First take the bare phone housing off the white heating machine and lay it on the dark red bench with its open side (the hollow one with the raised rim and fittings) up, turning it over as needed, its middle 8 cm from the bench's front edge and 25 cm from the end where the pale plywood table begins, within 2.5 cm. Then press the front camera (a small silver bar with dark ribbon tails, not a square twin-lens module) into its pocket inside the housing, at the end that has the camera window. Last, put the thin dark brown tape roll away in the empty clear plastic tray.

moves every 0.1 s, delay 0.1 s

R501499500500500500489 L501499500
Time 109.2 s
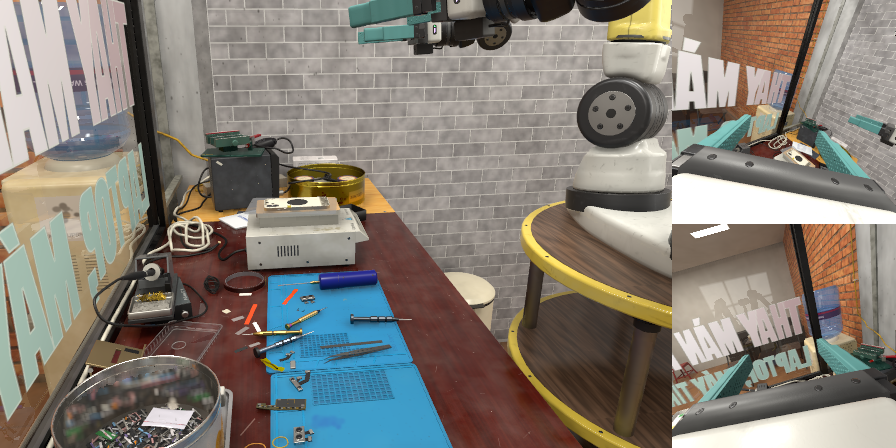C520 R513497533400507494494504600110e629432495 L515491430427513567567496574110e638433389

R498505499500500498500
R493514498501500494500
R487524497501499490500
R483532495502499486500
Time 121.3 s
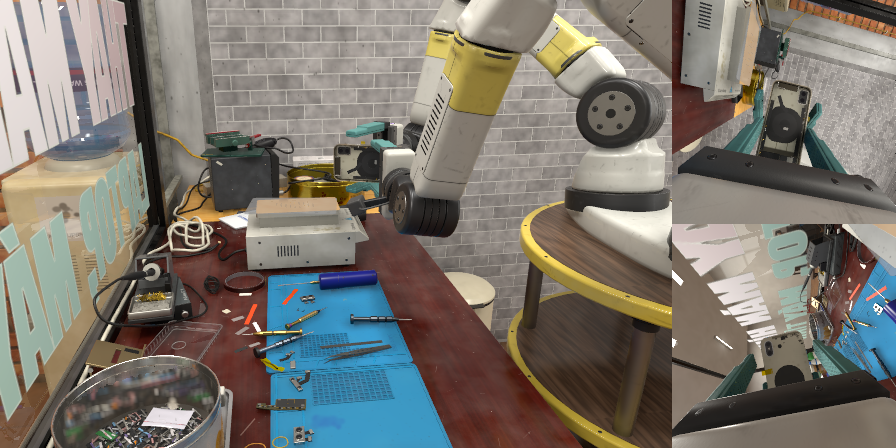C520 R507553489439500421500600500096e575469539 L519553485482499598500400499071e559474393

R511499512
R517499522502500501500
R521499531505499502500
R516498532509497502500 L502500501499501501500
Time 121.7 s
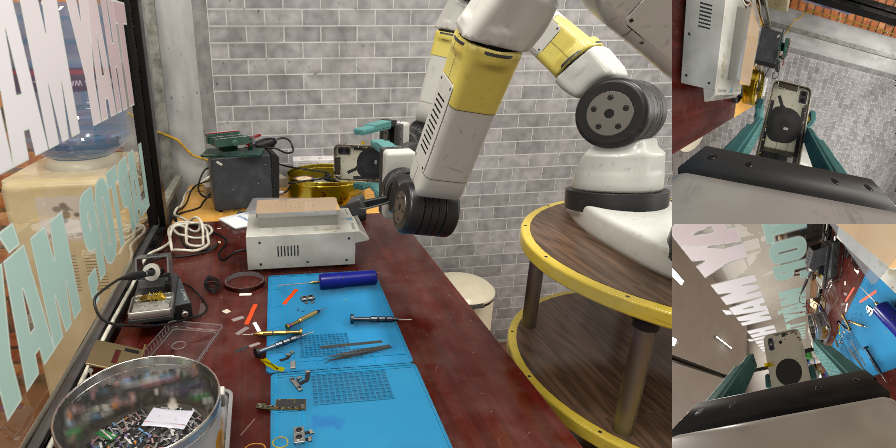C520 R512553496439501421499600502096e578469541 L519553485482500598500400499071e559474393

R504497525513495503500 L503503504497503504500
R494496519517494504500 L504506508494505507500
R491496517518494505500 L506510511492506509500
R491496518517495505500 L508512513491507511500
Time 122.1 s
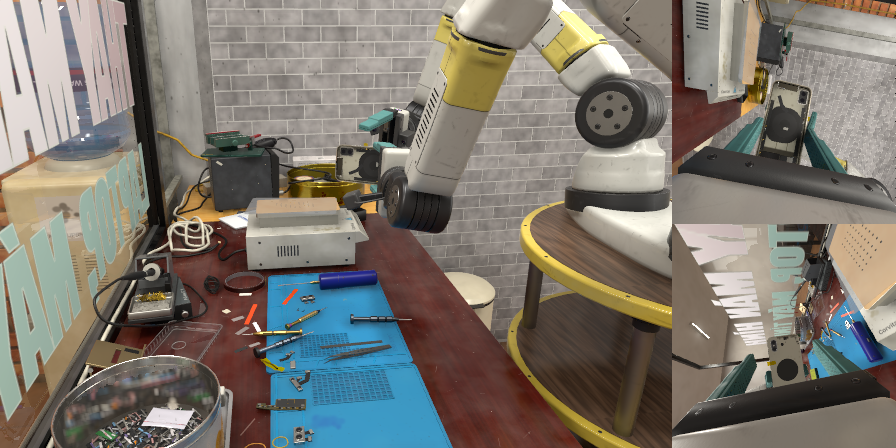C520 R512552509445517418492596526096e583463539 L520556489489506599509401507071e559473397

R491496518517495505500 L509513515490509512500
R491496517518495505500 L508513515489509512500
R491496518518495504500 L508513515489509512500
R491496518518494504500 L508513515489509512500
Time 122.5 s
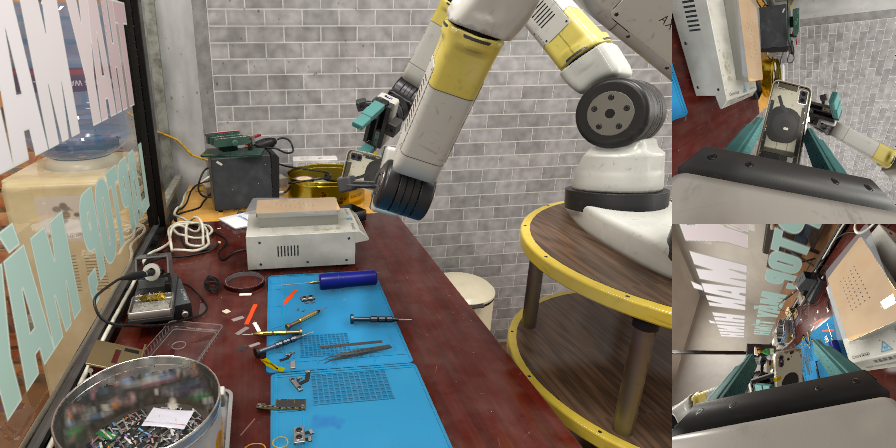C520 R508551516449532420483587546096e584460536 L523561495499519598526405519071e560472402

R491496518517494505500 L508514515489509512500
R491496518517495505500 L508514515489509512500
R491496519518495505500 L508513514489508513500
R490496520518495505500 L508513514489508513500
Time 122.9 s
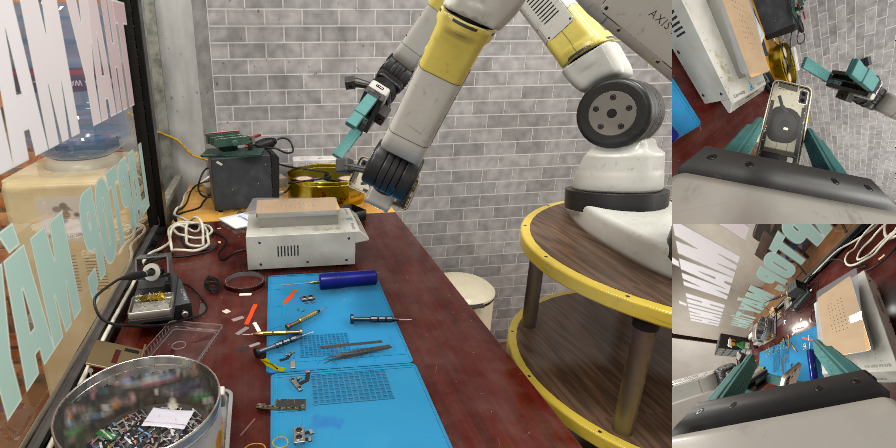C520 R503550524453549427473571565096e585457532 L526568502507536593546416529071e561470410

R490495519518495504500 L507513514489509512500
R491495519518494504500 L506513514489509512500
R491495519517494505500 L507513514490509512500
R490496520517495505500 L507513514490509512500
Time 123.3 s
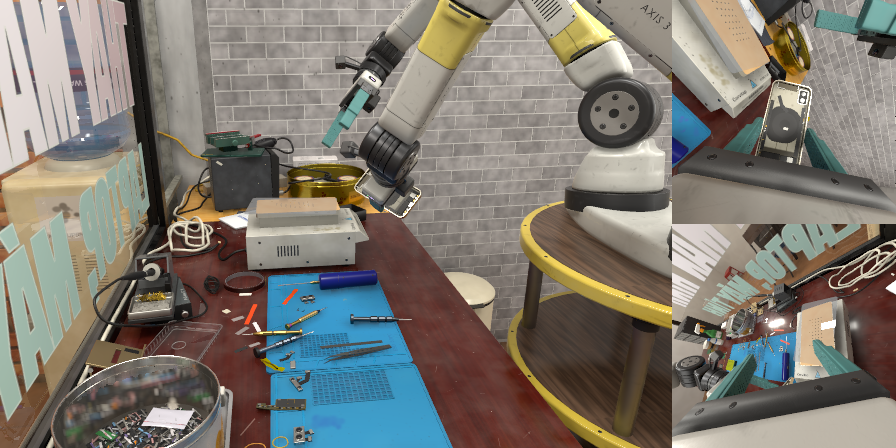C520 R498548533455564438462549578096e585455528 L529574509511552584564432534071e564468420

R490495520518495504500 L507514513489509513500
R490494519518495504500 L506513513489509513500
R491495520518495505500 L506512513489509512500
R491495519517495505500 L506513514489508512500
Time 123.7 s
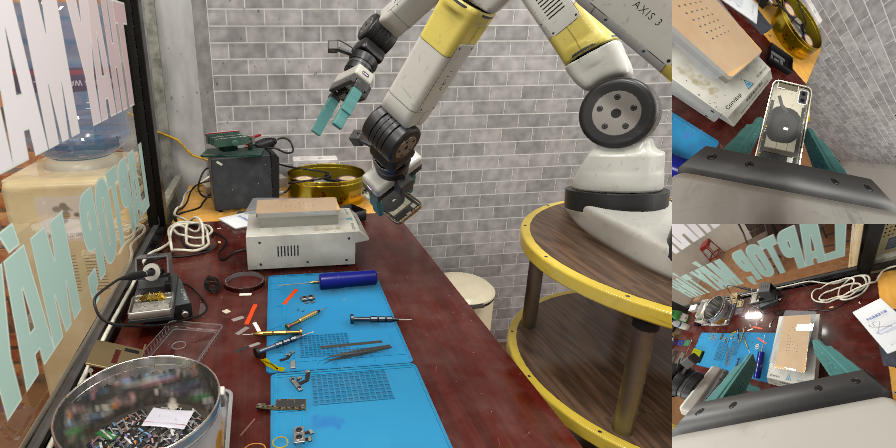C520 R493546542454575453453524585096e585453525 L531581515511568573580451534071e568466430

R492495518515495504500 L506513514489508513500
R493495514513496503500 L506513513489509513500
R495496510510497502500 L505512513490509512500
R497497506506499502500 L505513513490509512500
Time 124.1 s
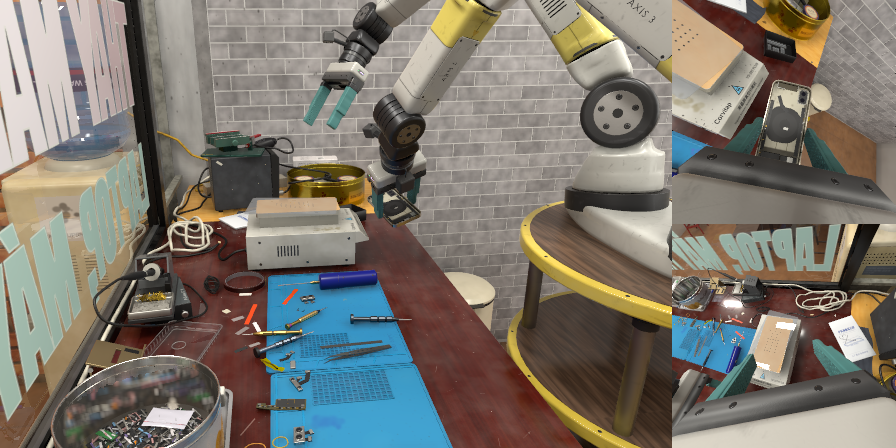C520 R489545550453581466446503584096e585452523 L533587521506580559592472529071e574466442

L505512513489509513500
L505516515489508512500
L503523517490508511500
L500530518493506509500
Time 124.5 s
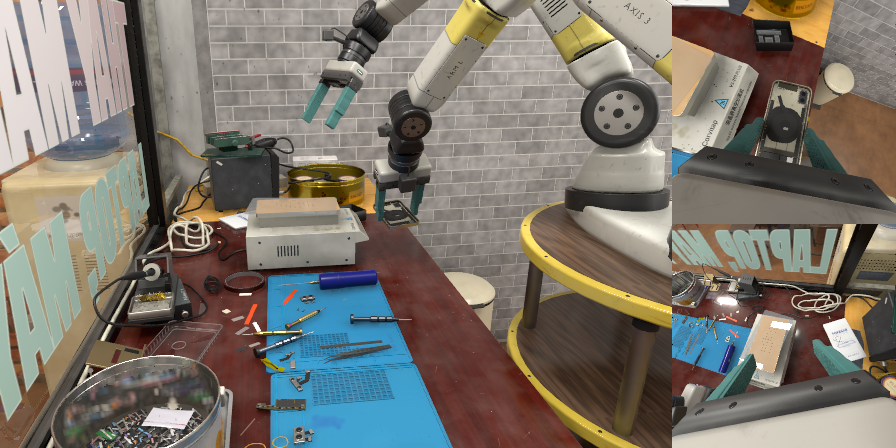C520 R489544551451582469445500584096e585451523 L534594528498589545598493519071e582468457

L498534518496503505500
L497532515499501502500
L498525510
L499514505
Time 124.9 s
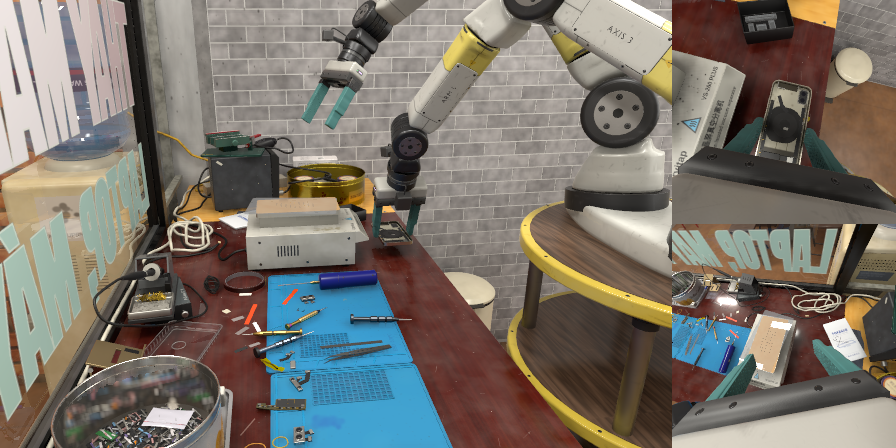C520 R489545551452582469445500584096e585451522 L533608535494592540599500514071e583480469

L501505502
hold
L501499499
hold
L501501498
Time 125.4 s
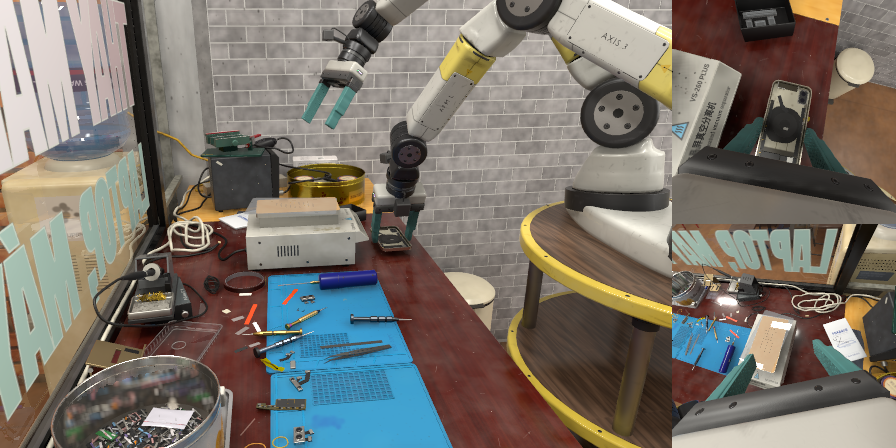C520 R489544551452582469445500584096e585451523 L533611537494591540599500514071e582483470

L501504498
L501506498
L501506499
L501504499
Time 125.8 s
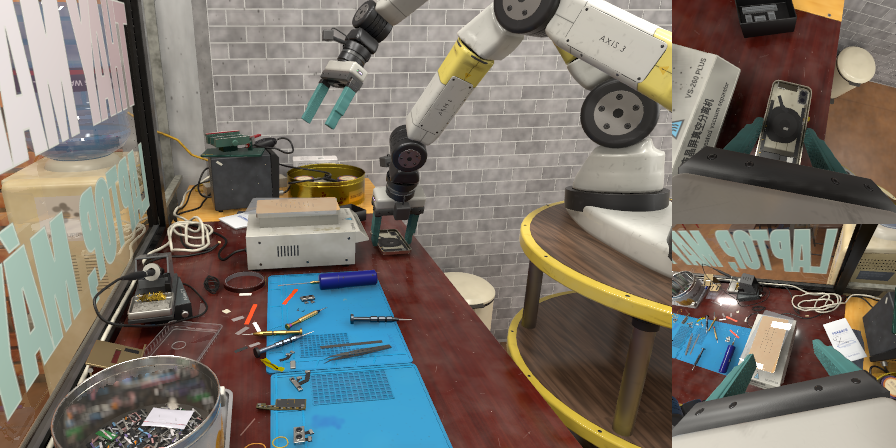C520 R489544551452582469445500584096e585451523 L533613536494591540599500514071e581484470

L501502500
L501500500500500500516
hold
L501499499
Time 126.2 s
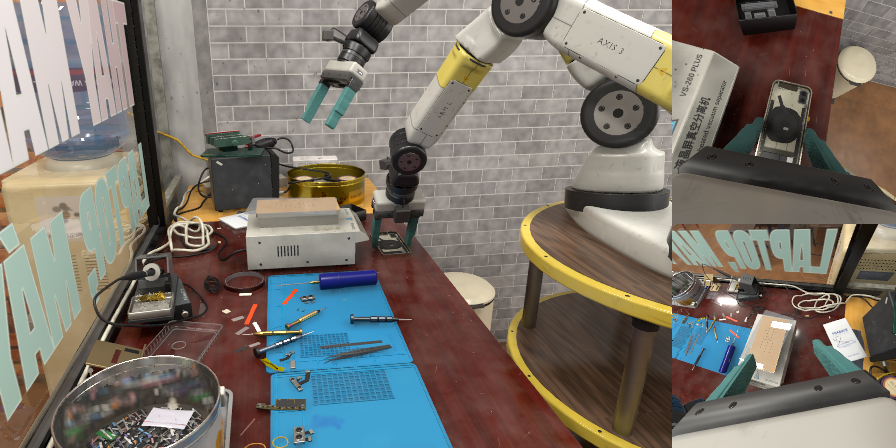C520 R489544551452582469445500584096e585451523 L533614536494591540599500514071e580485470

hold
hold
hold
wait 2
L501489499
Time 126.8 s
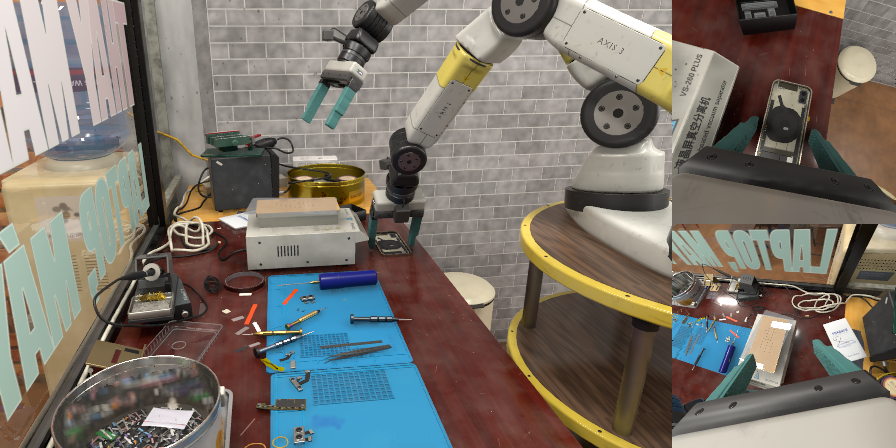C520 R489544551452582469445500584096e585451523 L533614536494591540599500514087e580485470

L502477497500500500524
L505468488
L508464478
L510461470
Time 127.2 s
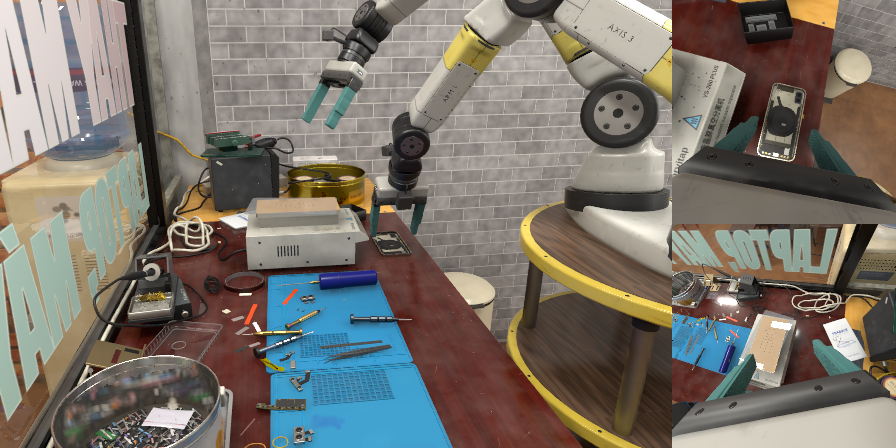C520 R489544551452582469445500584096e585451523 L534604533494591540599500514087e583479468

L512460466e515463475
L512462463500499500500e516464473
R501499497500499500460 L512465460e516467470
R501502488502497499460 L510470455500497500500e514470468
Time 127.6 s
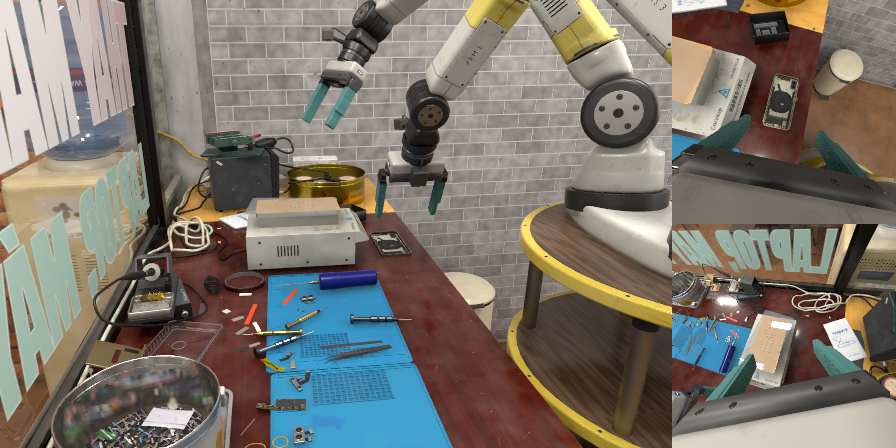C520 R489544551452582468445500584096e585451523 L539587518493591541599500515110e590462456

R501505476504494499460 L509475453500496500500
R502507463505490498500 L508481450500495500500
R502510455506487498500 L507486448500494500500
R501512449507485497460 L506490447501493500500
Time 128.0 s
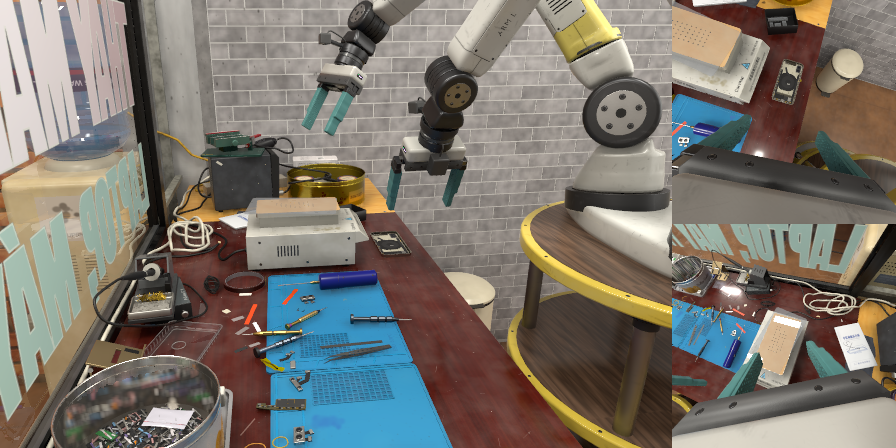C520 R489547539457585468436497577065e585450519 L542578497490591541598501522110e596449440

R501512446508484497462 L506492447501493500500
R501512445508484497500 L506493446500493500500
R502512445508485497500 L506493447500493500500
R502512445508485497500 L506493447501493501500
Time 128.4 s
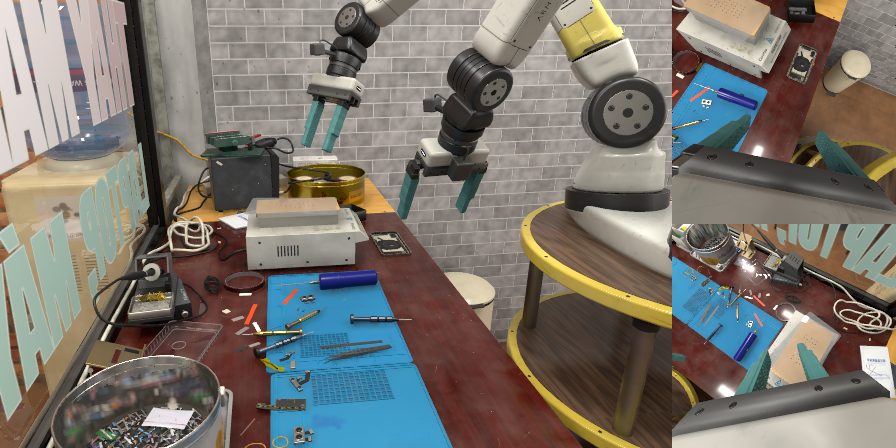C520 R489553516468590469419492559036e583447511 L545574474485590541595501532110e599442423

R501512445508484497500 L506493446501493501500
R501513445507484497500 L505493446500492500500
R501512446507485497500 L505493447500492500500
R501512446508485497500 L506493447500493500500
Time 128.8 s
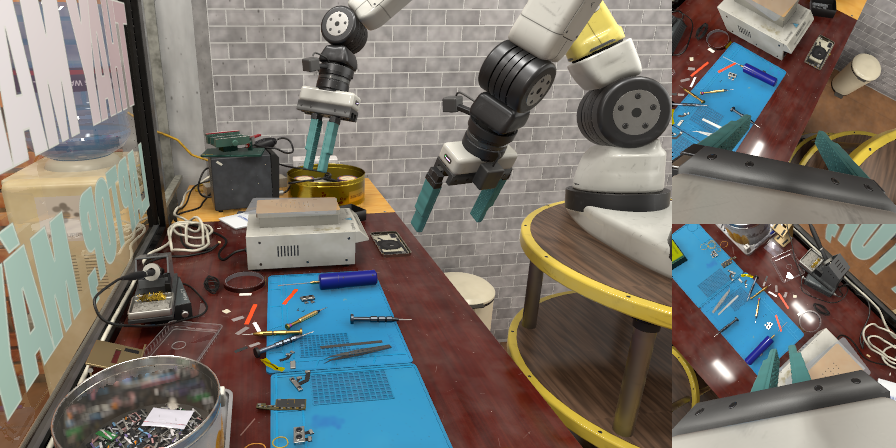C520 R489559492479594474408490537018e578447502 L547571451480589540590501543110e606437407

R501512446508484497500e483507476 L506492446501493500500
R501512446508484497500 L505493446501493500500
R501512447508484497500 L505493447500493500500
R500512447507484498500 L505493447500492501500
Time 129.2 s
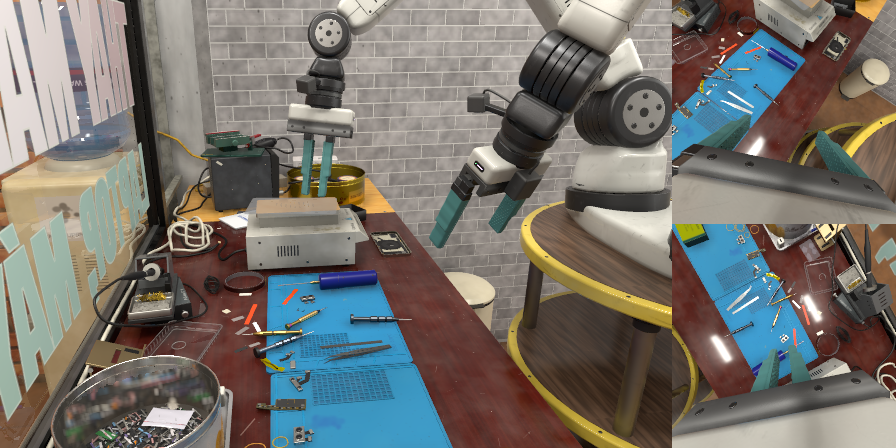C520 R490565468489598482401492512018e572450491 L549568428475589539585501553110e615435396

R500512448507485498500 L505493447500492501500
R500513447507485497500 L506493447500493500500
R500515448507485497500 L505493447500493500500
R499519450506486498500 L505493447500492500500
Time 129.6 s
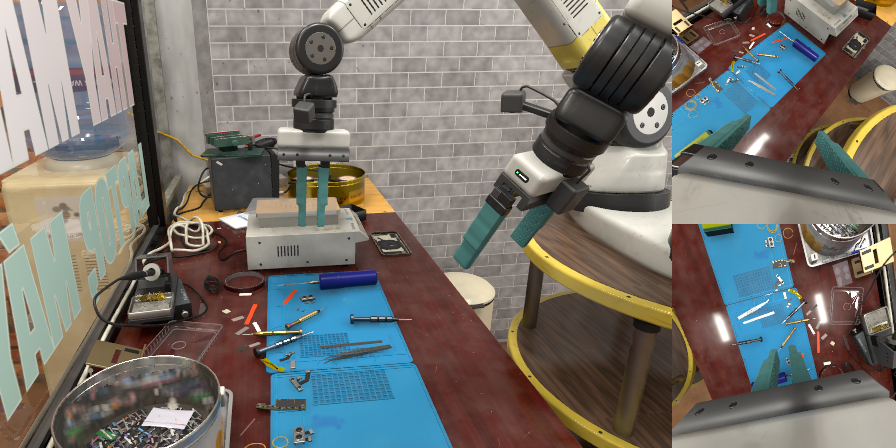C520 R490571445497600492401496488018e564455476 L552564404470588537579501562110e624434389

R498524452505486499500 L505492447500492500500
R498529455504487499500 L505492447501493500500
R497534458503489499500 L505493447501493500500
R496538461501491500500 L505493448500493501500
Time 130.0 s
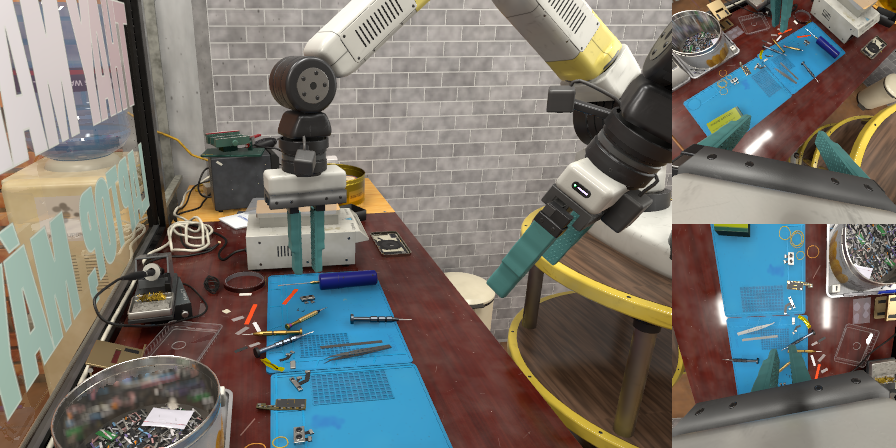C520 R489582424500600499405500468018e557466460 L554561381466587535571500570110e628434385

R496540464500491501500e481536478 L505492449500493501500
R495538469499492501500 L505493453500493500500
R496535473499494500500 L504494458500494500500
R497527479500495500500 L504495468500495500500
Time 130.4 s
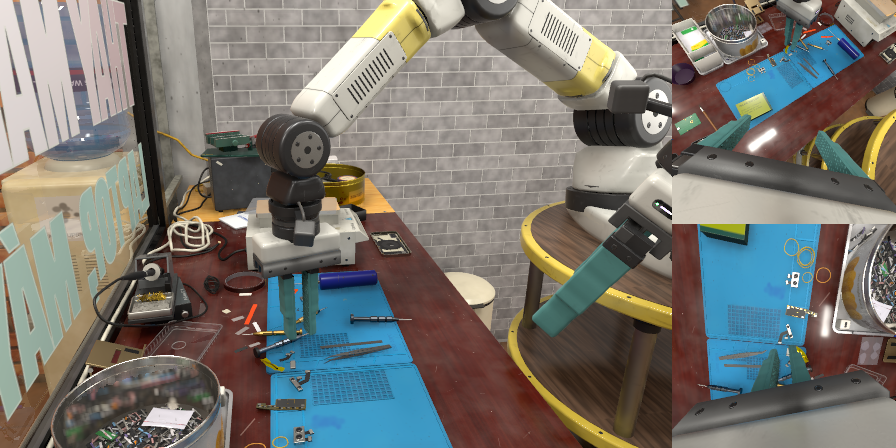C520 R487600409501600500410500456018e549481449 L556558359461587531563500577110e626435382

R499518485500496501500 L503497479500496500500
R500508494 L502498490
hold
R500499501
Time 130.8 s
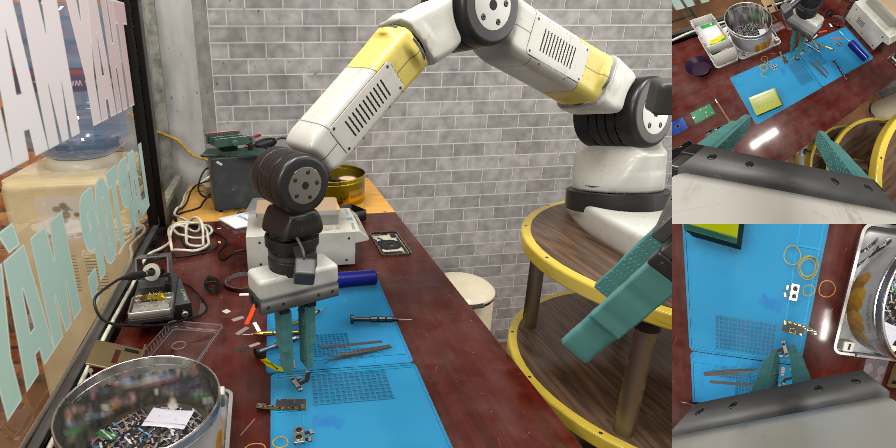C520 R486607403500600500412500452018e547489444 L557557351460587530560500580110e623436380

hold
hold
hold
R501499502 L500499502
